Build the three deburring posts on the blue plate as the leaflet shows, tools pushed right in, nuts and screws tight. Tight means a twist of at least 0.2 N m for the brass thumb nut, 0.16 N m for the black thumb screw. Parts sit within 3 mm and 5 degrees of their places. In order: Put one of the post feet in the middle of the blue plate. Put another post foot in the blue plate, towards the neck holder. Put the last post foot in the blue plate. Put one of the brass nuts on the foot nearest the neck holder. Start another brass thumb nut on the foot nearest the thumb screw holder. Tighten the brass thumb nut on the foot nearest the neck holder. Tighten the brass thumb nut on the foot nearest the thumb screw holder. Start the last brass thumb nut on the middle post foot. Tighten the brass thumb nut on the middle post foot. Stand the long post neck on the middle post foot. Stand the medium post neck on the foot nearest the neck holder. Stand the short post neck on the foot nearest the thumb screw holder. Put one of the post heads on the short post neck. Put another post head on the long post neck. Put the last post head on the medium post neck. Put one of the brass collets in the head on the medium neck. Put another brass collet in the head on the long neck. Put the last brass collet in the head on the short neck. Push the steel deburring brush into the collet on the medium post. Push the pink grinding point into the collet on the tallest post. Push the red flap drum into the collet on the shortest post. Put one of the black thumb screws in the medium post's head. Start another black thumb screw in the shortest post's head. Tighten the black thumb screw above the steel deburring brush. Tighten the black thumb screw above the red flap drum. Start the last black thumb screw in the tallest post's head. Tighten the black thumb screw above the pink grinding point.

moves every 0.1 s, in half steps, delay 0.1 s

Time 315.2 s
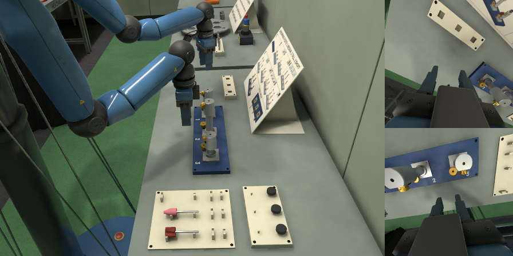C534 R484639464500600501498501400032e424599415 L505639576500600500537500407052e435582537

R491502394
R491504394
R491506394
R491512394
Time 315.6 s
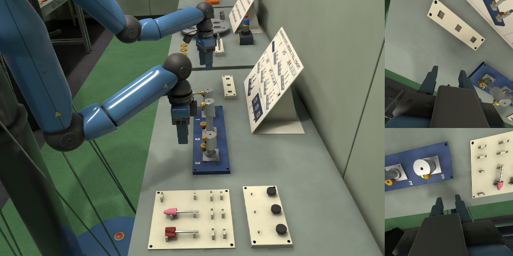C534 R482640441500600501498501400032e413600406 L505639576500600500537500407052e435582537

R491520396
R492530398
R492538400
R492546404
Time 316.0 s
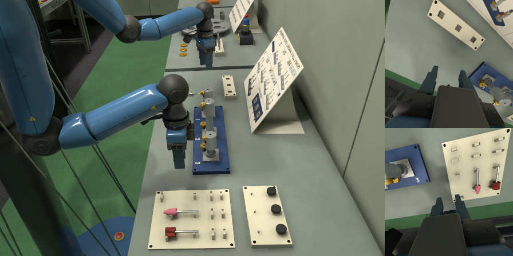C534 R480647416500600501498501400032e403600404 L505639576500600500537500407052e435582537

R493550408
R494552414
R494548432
R495540458
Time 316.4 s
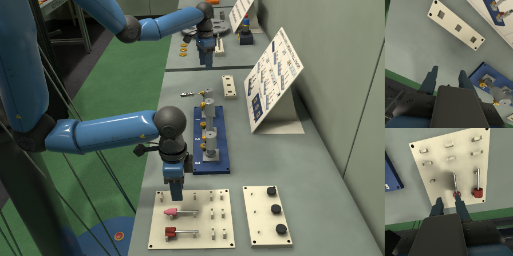C534 R478656401500600501498501400032e399599407 L505639576500600500537500407052e435582537

R499530478
R501518490
R500510498
R500506500
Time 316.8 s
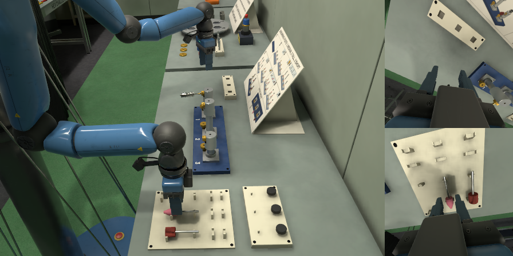C534 R478661398500600500498500400032e399599407 L505639576500600500537500407052e435582537

hold
hold
hold
R500510500
R500520500
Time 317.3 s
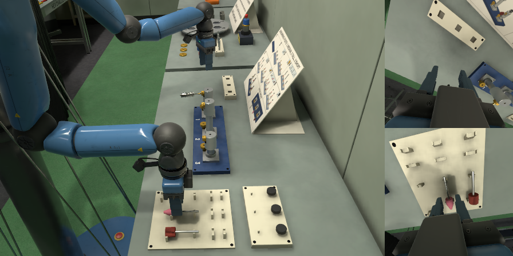C534 R478662398500600500498500400032e399599407 L505639576500600500537500407052e435582537

R500524500
R498522500
R500512500
R500504500
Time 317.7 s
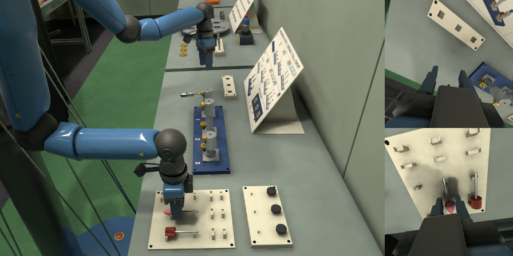C534 R478667399500600500498500400032e399599407 L505639576500600500537500407052e435582537

R500500500
hold
R500500500500500498468
hold
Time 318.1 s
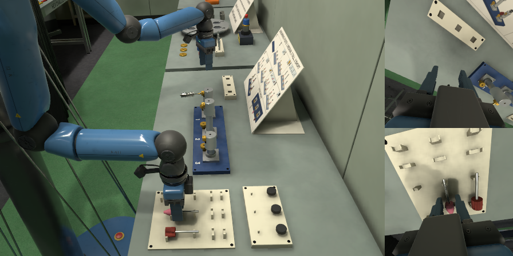C534 R478667399500600500498500400032e399599407 L505639576500600500537500407052e435582537

hold
hold
hold
hold
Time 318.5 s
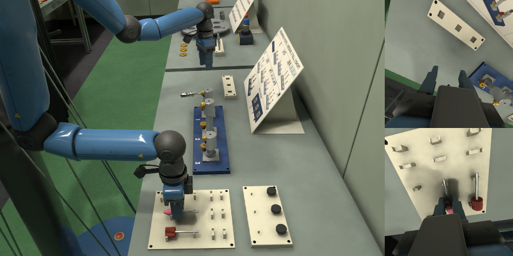C534 R478667399501600500498500400019e399599407 L505639576500600500537500407052e435582537

R498496500
R498484502
R501472508
R500466534
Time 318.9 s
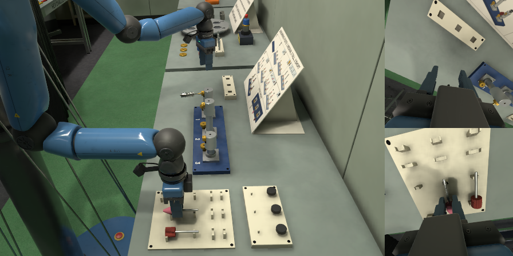C534 R478664399501600500498500400019e398599407 L505639576500600500537500407052e435582537

R500464563
R500468585
R500472599
R501472605
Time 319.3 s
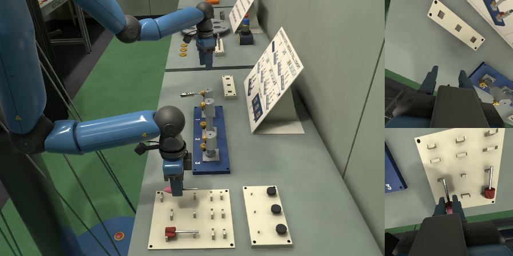C534 R478657417501600499498499400019e399599403 L505639576500600500537500407052e435582537

R501472607
R501474607502500502500
R501474607
R501472607
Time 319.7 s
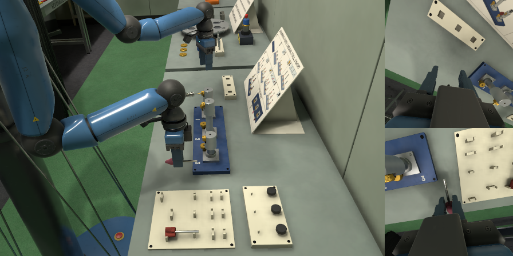C534 R478651440501600499498499400019e408600403 L505639576500600500537500407052e435582537

R499472607
R499472607
R501472607
R501472605
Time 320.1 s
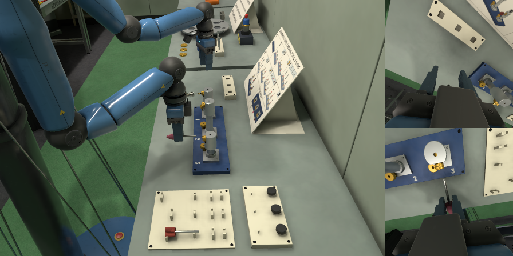C534 R478645463500600499498499400019e419600411 L505639576500600500537500407052e435582537

R501472605
R502474600
R503476592
R508480569
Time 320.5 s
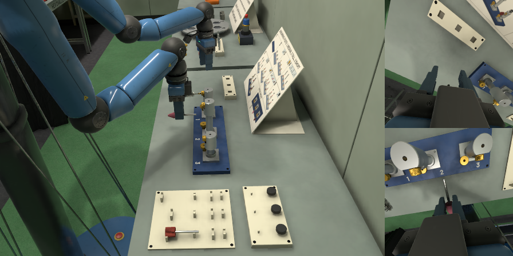C534 R479639485500600499498499400019e429597425 L505639576500600500537500407052e435582537

R513486545
R513492521
R509498505
R508500499
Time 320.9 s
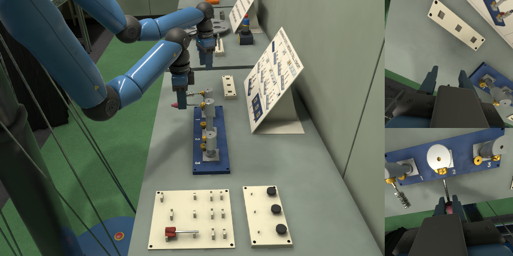C534 R482638491500600500498500400019e433595430 L505639576500600500537500407052e435582537

hold
hold
hold
hold
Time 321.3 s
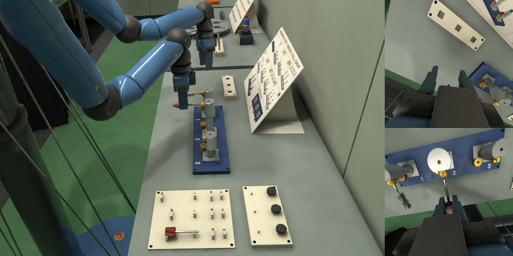C534 R482638491500600500498500400019e433595430 L505639576500600500537500407052e435582537

hold
hold
R504498498
R506498499
R506498499
